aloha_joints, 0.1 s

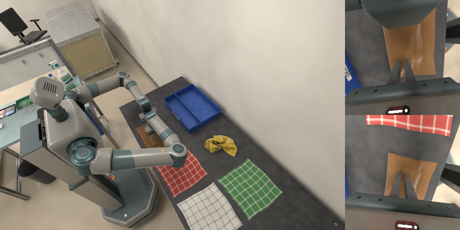R joints 73 25 -95 118 70 -86 4, 462 -54 31, 0 0 -100, -100 0 0, 13. L joints 70 28 -91 117 69 -89 -1, 475 77 33, 0 0 -100, -100 0 0, 13. Torso joints 750. Base. Camera 322 -797 1150, 23 60 -77, 85 -50 -13
[1.218, 0.493, -1.583, 2.050, 1.212, -1.555, -0.010, 0.11, 1.267, 0.439, -1.660, 2.061, 1.222, -1.508, 0.070, 0.10, 0.750, 0.000, 0.000, 0.000]

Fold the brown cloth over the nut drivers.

[1.224, 0.487, -1.579, 2.007, 1.216, -1.547, -0.046, 0.10, 1.274, 0.438, -1.654, 2.020, 1.230, -1.498, 0.030, 0.10, 0.750, 0.000, 0.000, 0.000]
